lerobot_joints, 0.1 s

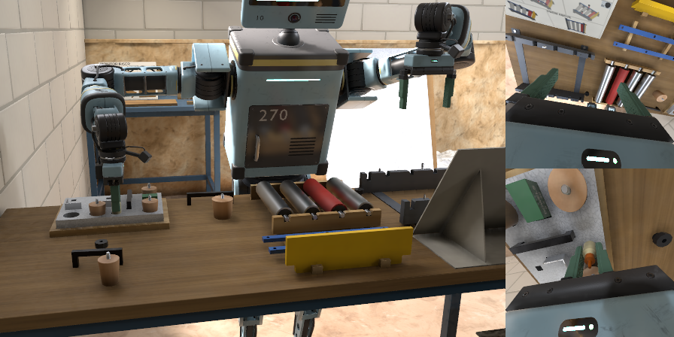R joints 74 92 -71 107 87 -75 -75, 353 -537 912, 0 0 -100, 100 0 0, 23. L joints 131 42 -90 90 107 -105 50, 500 244 1185, 0 1 -100, 0 -100 -1, 110. Torso joints 464. Base. Camera 1656 -442 1363, -94 20 -27, 20 98 1
{"right_j1.pos": 74.1, "right_j2.pos": 92.3, "right_j3.pos": -70.6, "right_j4.pos": 106.7, "right_j5.pos": 86.8, "right_j6.pos": -74.9, "right_j7.pos": -75.1, "right_grip.pos": 21, "left_j1.pos": 131.3, "left_j2.pos": 41.7, "left_j3.pos": -89.6, "left_j4.pos": 89.9, "left_j5.pos": 106.8, "left_j6.pos": -105.5, "left_j7.pos": 50.4, "left_grip.pos": 100, "t1.pos": 464.3, "forward.pos": 0.0, "left.pos": 0.0, "turn_left.pos": 0.0}

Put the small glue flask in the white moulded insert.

{"right_j1.pos": 73.5, "right_j2.pos": 92.0, "right_j3.pos": -71.0, "right_j4.pos": 106.5, "right_j5.pos": 86.5, "right_j6.pos": -74.1, "right_j7.pos": -75.0, "right_grip.pos": 15, "left_j1.pos": 131.3, "left_j2.pos": 41.7, "left_j3.pos": -89.6, "left_j4.pos": 89.9, "left_j5.pos": 106.8, "left_j6.pos": -105.5, "left_j7.pos": 50.4, "left_grip.pos": 100, "t1.pos": 464.3, "forward.pos": 0.0, "left.pos": 0.0, "turn_left.pos": 0.0}
